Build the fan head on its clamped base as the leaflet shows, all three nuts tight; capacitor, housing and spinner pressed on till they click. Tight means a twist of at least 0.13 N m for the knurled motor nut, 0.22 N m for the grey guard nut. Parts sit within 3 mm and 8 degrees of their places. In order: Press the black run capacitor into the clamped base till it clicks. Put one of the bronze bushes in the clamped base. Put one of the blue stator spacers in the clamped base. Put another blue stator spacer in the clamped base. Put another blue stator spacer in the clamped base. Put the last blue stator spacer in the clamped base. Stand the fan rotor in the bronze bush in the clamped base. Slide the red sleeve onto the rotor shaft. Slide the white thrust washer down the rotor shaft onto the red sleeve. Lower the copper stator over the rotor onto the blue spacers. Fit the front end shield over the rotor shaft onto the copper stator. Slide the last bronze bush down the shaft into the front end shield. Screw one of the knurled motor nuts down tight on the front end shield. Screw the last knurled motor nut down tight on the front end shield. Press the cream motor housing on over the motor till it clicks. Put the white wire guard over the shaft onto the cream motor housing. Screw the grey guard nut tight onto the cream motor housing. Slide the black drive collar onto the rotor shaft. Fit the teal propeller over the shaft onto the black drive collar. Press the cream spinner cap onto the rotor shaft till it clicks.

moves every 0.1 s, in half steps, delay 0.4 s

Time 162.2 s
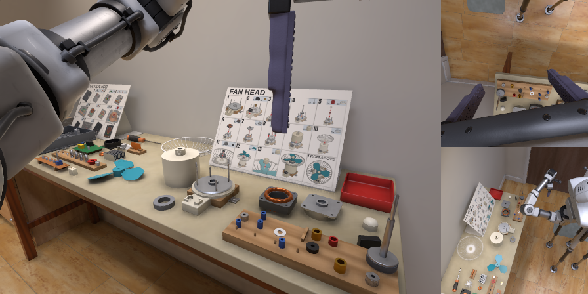C518 R524513286499600500402499520110e471480354

hold
R500494500
R500480500e500482500
R500464500e500464500
R500454500e500454500
R500454500e500454500
R500458500e500456500
R500472500e500466500
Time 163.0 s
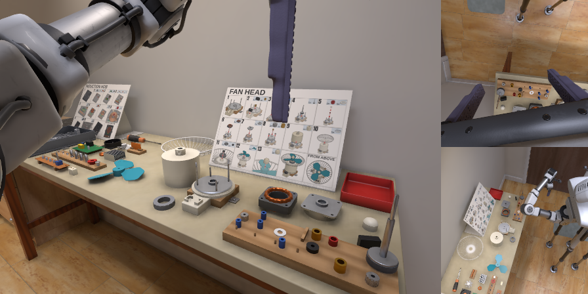C518 R524510286499600500402499520110e471478354

hold
R500498500
hold
hold
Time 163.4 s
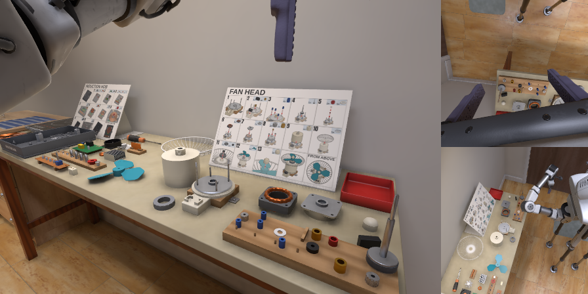C518 R524501286499600500402499520110e471469354

hold
R500500500500462500500
R500500500500426500500
R500500500500410500500e473466490
R500500500500408500500e495494499
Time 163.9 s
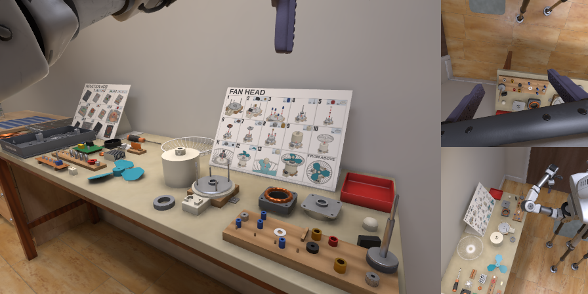C518 R524500286499600500402499520110e471467354

R501500502500408500500e497498499
R501500502500410500500e497498499
R500498500500410500500e504506502
R500500500500408500500e500500500
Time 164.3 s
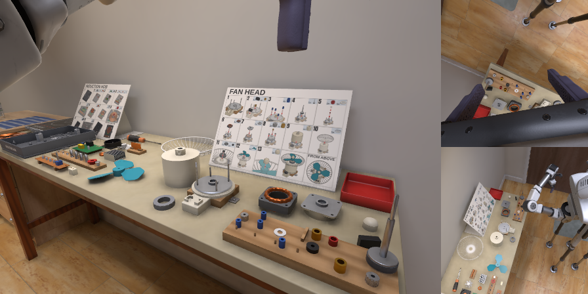C518 R524500286499600500403499477110e467461352

R500500500500408500500e497496499
R499500503500414500500e503508505
R497502515500440496500e491520512
R497508534500466493494e468520516
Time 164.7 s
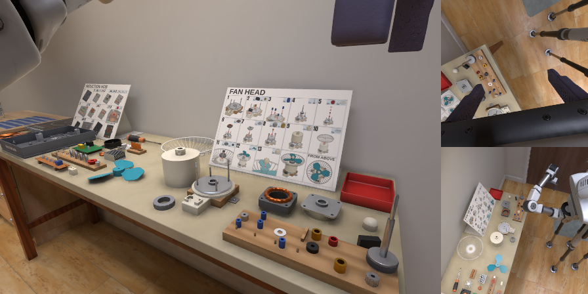C518 R524500286499600500438500421110e467461352

R493512555499472491500
R492514570500468488491
R491516579502466487500
R491518579502466487487
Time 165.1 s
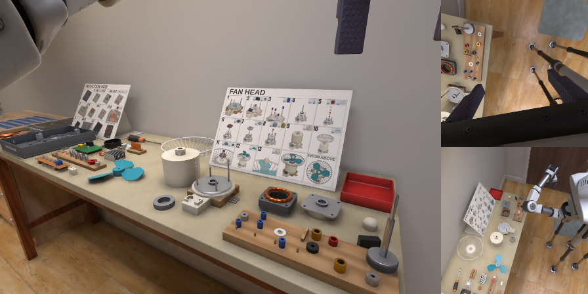C518 R524500287500600500492500400110e466462353

R491516579503464489500
R490516582505464488496e430526503
R490516582506466487500
R490516582506464487497
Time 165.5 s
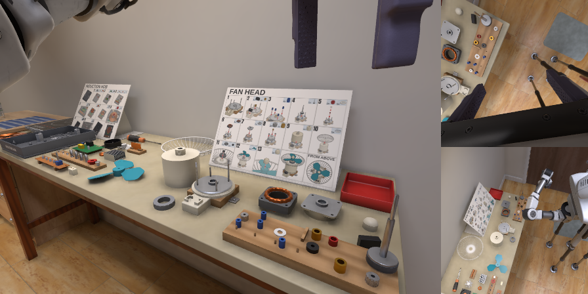C518 R523503301508600501515500401101e451467357

R490516582507464489500
R490516582507464489496
R488516583507464489500
R488516583508464491496
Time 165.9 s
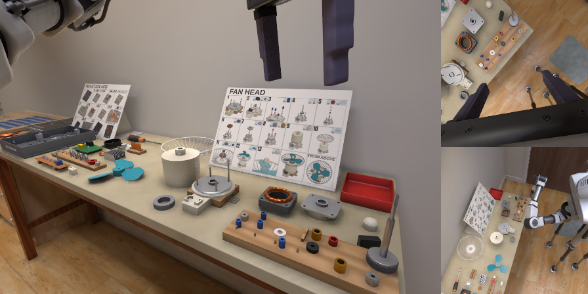C518 R521507318516598507540500408093e436473358

R487514581509466492500e465510492
R487514581511466491497e470510492
R488516583511464491500e472506491
R486516584511464491496e479504491
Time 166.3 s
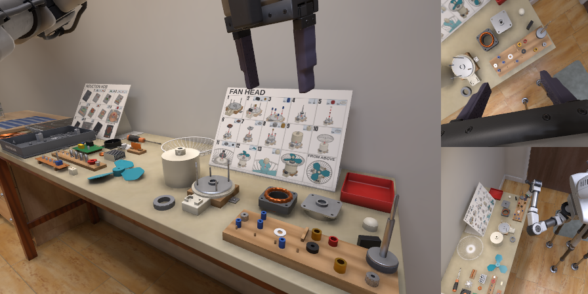C518 R518510336521596517563500423086e424475356

R485516582512464493500
R485516582513464495497
R485514582513464495500
R485514578511466496500
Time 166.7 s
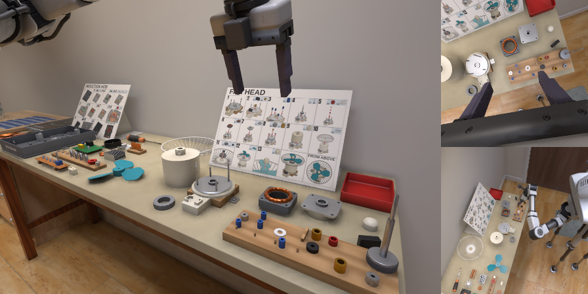C518 R516514354521593529581500442079e417477354

R488510560510474497500
R492506542508482498500
R496504521
R500502507503498501497
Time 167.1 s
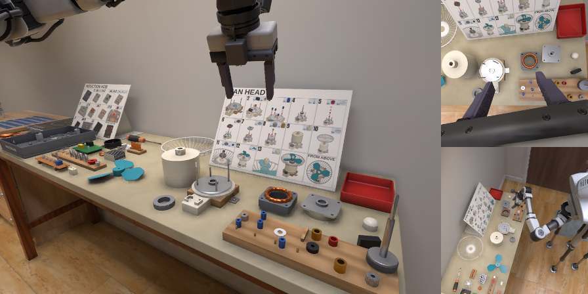C518 R512517371515589542594500465072e414477353

R500500500501500502497
R500498500500500500500
hold
R500500500
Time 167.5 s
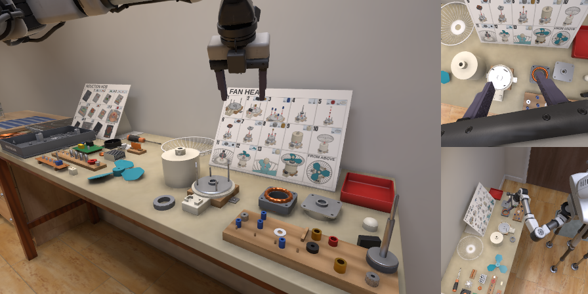C518 R511519381511587548598500479072e415477353

hold
hold
B500502498
B499506493
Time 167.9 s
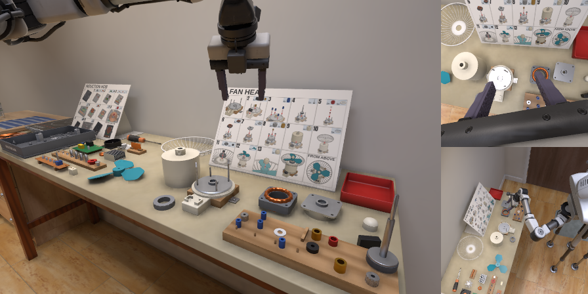C518 R511519381510587549598500479069e415477353

B497513485
B495521477
B494528471
B494533465
B494536460
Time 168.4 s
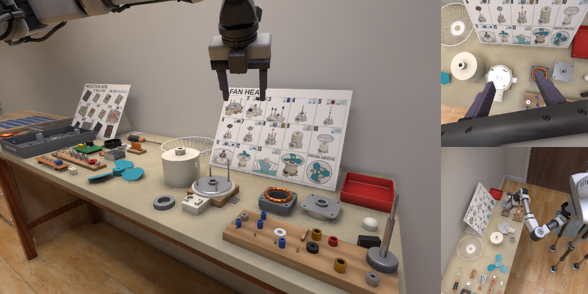C518 R511519380511587549598500478069e415477353

B493539457
B493541456
B493541456
B493539458
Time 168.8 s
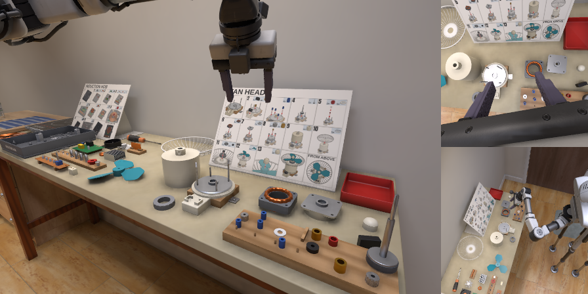C518 R514519373515587547595500469069e415477355

B493536461
B494532465
B495527470
B496521477
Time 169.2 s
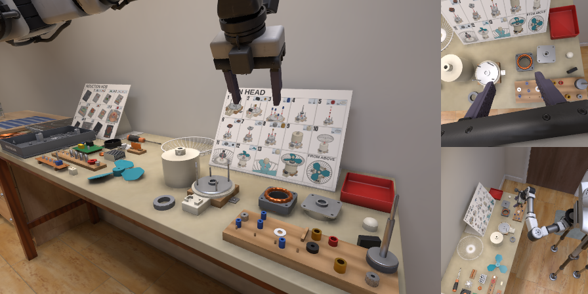C518 R516519363521587545590500457069e416477358

B497514484
B499507492
hold
hold
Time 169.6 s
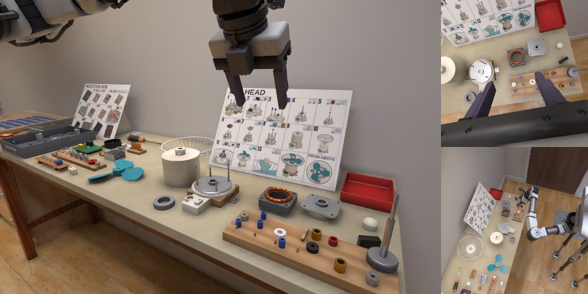C518 R517519355526587543585500448069e417477360

hold
hold
hold
hold
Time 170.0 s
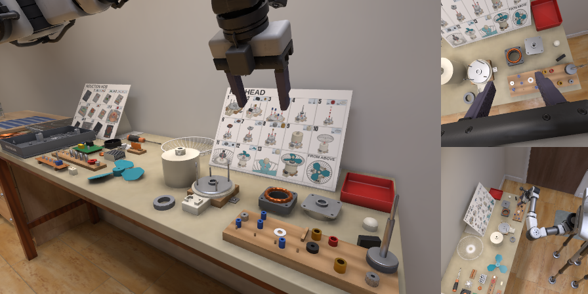C518 R517519353527587542584500446069e418477360

E504499
E523495
E551490
E574485
E578485
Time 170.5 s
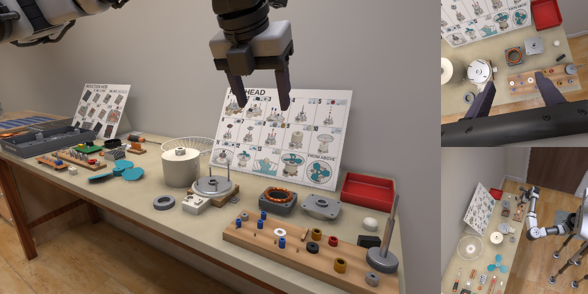C518 R517519353527587542584500446069e418477360

E559488
hold
hold
hold
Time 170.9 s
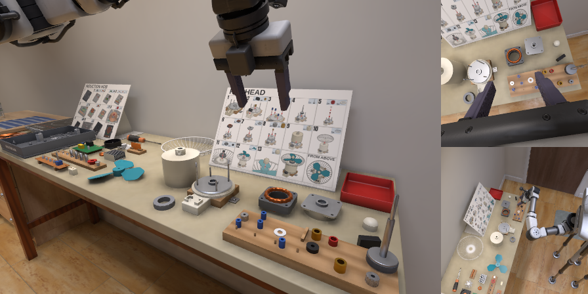C518 R517519353527587542584500446069e418477360

hold
hold
hold
R510506497497498502500
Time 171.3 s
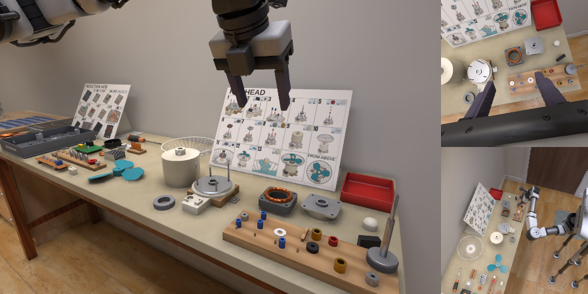C518 R517519353527587542584500446069e418477360

R520514495493494504497
R538534490490490506500
R551554485484488509500
R562568484481484511500
R568574482479482512500
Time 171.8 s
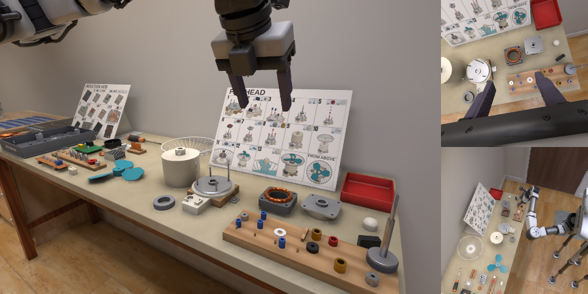C518 R518520353526588541585500447069e419477360

R572576480478482510500
R571576479479482507500
R572576480479482507500
R572576480476482507485
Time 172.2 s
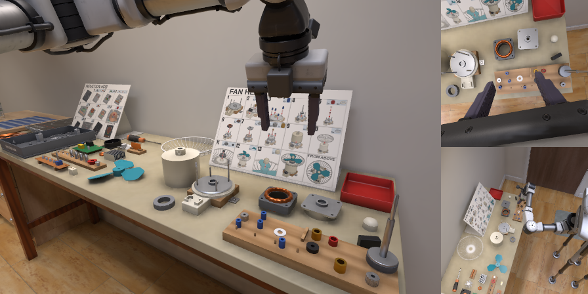C518 R530531350515594532590500457069e433480361

R573576479476482507500
R572576480477482504495
R569576480477482504500
R562574484477482504500
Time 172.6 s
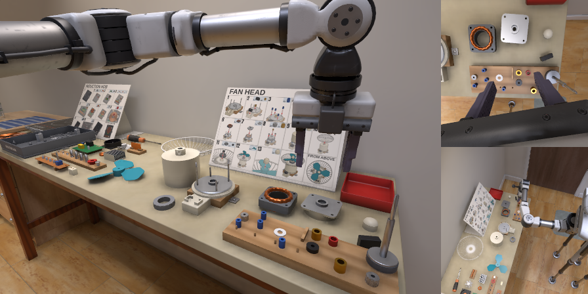C518 R545548346505598517595501469059e453490358

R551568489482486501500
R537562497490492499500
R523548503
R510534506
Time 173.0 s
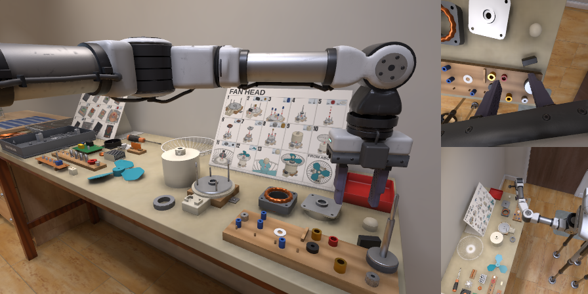C518 R560564342499600500598501482047e469502351

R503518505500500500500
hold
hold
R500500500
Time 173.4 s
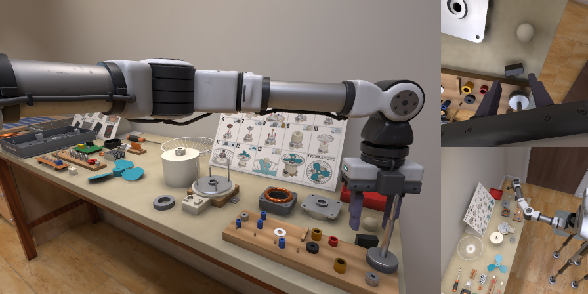C518 R567576341499600493599500488047e478510345

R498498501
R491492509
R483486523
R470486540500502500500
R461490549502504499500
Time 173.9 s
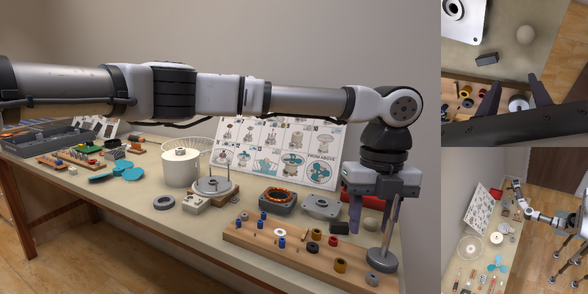C518 R567577341499600493599500488047e478511344

R469502547
R484512532
R495512516
hold
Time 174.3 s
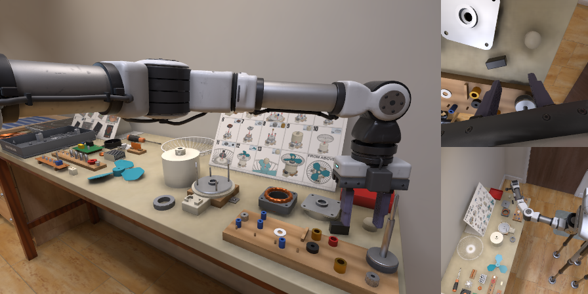C518 R564575346499600493599500487047e475510347

hold
hold
R499510498
R499520498
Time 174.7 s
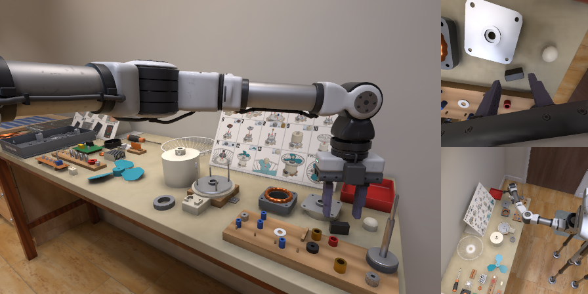C518 R559576353499600494599500486047e470510350

R499526498
R501526497
R499524498498500501500
R499520498
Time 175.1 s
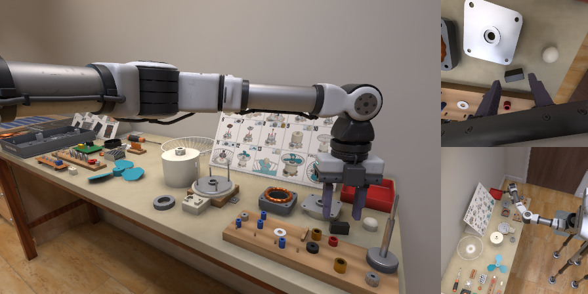C518 R559578353499600494599500486047e470511350

R499512498
hold
hold
R500500500500500500460
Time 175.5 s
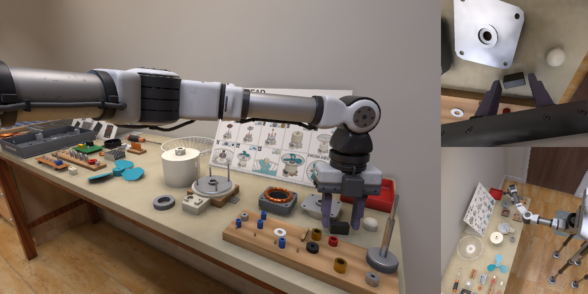C518 R559583353499600493599500486047e471513349

R500500500500500500460
R500500500500500500460
hold
R500500500500500500490
R500500500500500500490
R500500500500500500490
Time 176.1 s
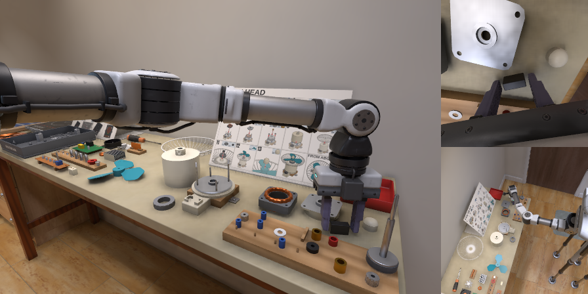C518 R559584353499600493599500486046e471514349

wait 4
R500484500
R497466502
R481448506500502500500
R461440508500506500500e456476527
R433454515500510500500e429488537
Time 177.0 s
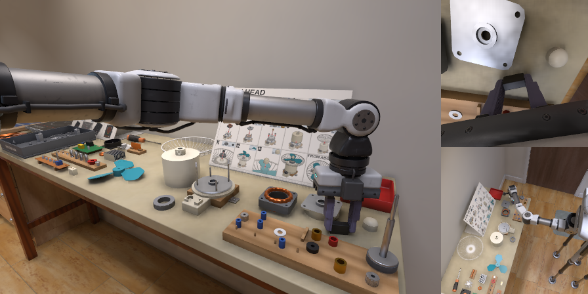C518 R559584352499600493599500486035e471514349

R409474521500514500500e409492542
R398490523498516501500
R395496522498516501500
R394498523498516501500
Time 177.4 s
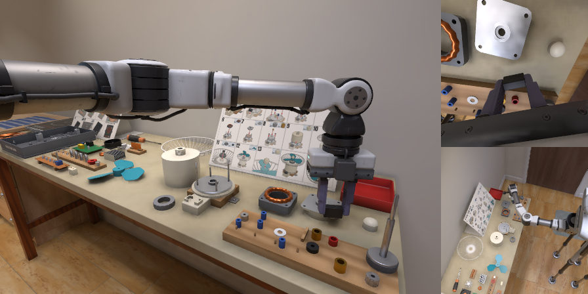C518 R553573354499600493599500483035e466510353

R394498523498516501500
R394500523499516503500
R394500523499514503500
R394498523500514500500
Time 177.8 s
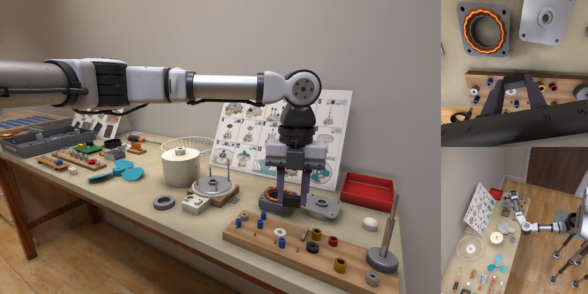C518 R532571359499600494596499472035e445508361

R394498523500516500500
R394498523499516503500e402498489
R396498524499516503500e408502483
R405502523500516500500
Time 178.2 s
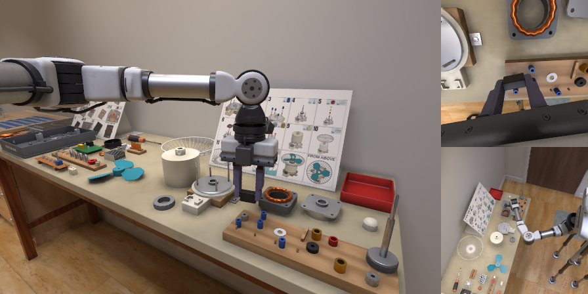C518 R509570363498600494592500462035e424507364

R420504522500514500500
R446512519
R470516517
hold
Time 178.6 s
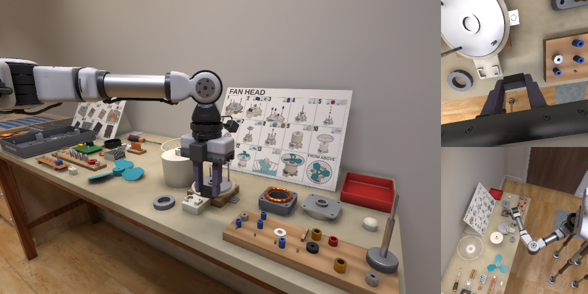C518 R487570368497600494587500451035e402507362

R497504504500502500500
hold
R500500500500500500500
hold
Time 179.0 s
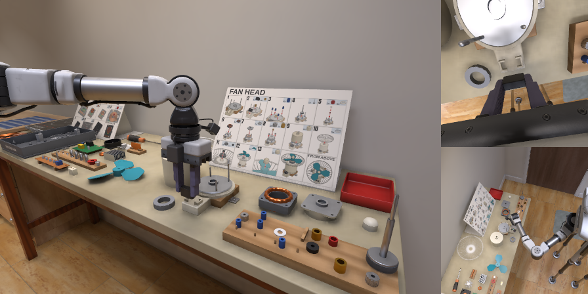C518 R477572372497600494585500447035e391507358

R502502503496500505500
R505504509491498509500
R508508514488498516500
R509510516487500519500
R508508514488500516500
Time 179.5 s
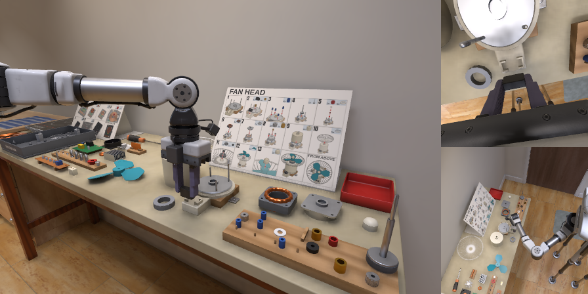C518 R477573372497600494584500446035e391508358

R505506509492500511500
R501506506
R501508502
R500508500
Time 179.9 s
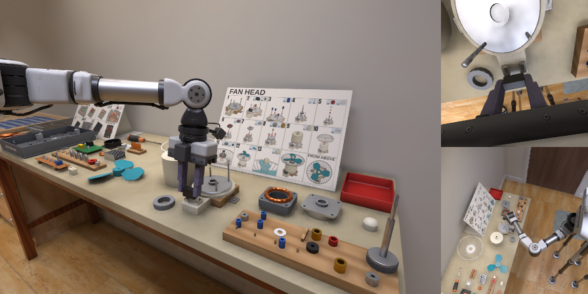C518 R478574375487598486585504447035e399507361

R500506500
R506504503
R514504504
R511506503508500489500
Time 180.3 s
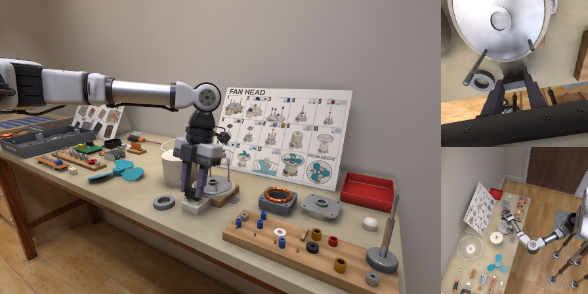C518 R479575376482597483584506447035e403508362

R503508501514500481500
R500508500517498477500
R497510499514500481500
R497508499508500489500
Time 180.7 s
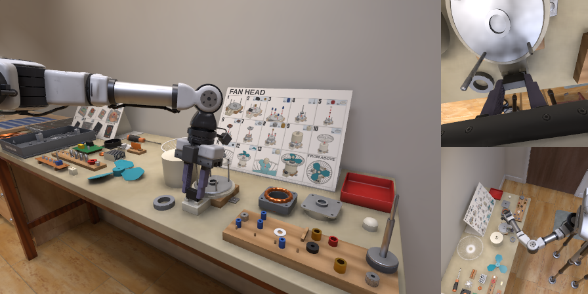C518 R480576376482597483584506447035e405508362

hold
hold
R500510500
R500516500
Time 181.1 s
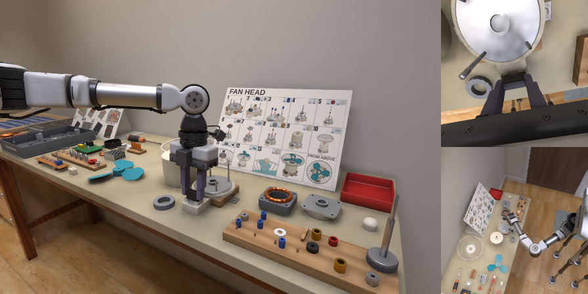C518 R480577376495600493585500447035e395509360

R500520500
R499522498
hold
hold
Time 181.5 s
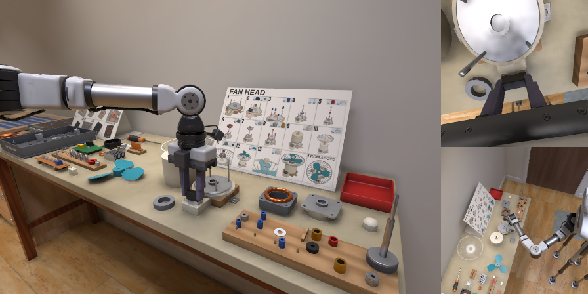C518 R480577376497600494585500447035e394509359

hold
R500506500
R499498498
R499496498
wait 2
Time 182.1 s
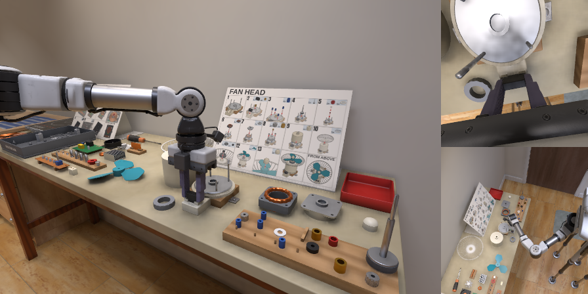C518 R480578376497600494585500447035e394510359

R500498500
R500500500500500500511
hold
hold
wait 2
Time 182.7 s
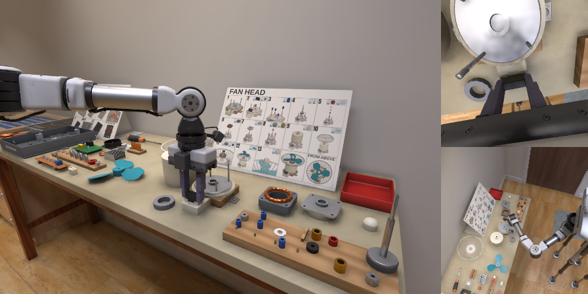C518 R480578376497600494585500447035e394510359

hold
hold
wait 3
R500498500
R500486500
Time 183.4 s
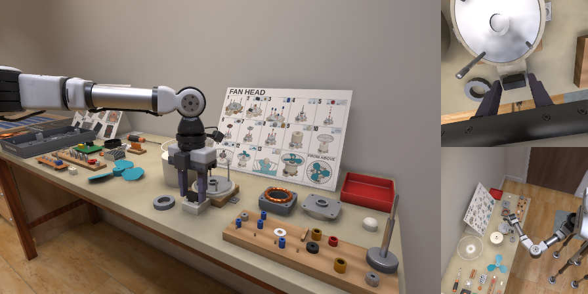C518 R480578376497600494585500447046e394510359

R503470496
R518460483503500498500
R539462467509500495496
R561476450514500492500e528496509
R575492437516500488493
R581502432516500488500
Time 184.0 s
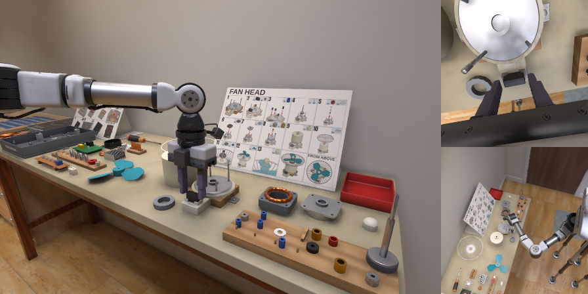C518 R480575376497600494585500447046e394508359

R579502433516500488500
R581502432518500487500
R581502432518500487495
R581500432518500487500
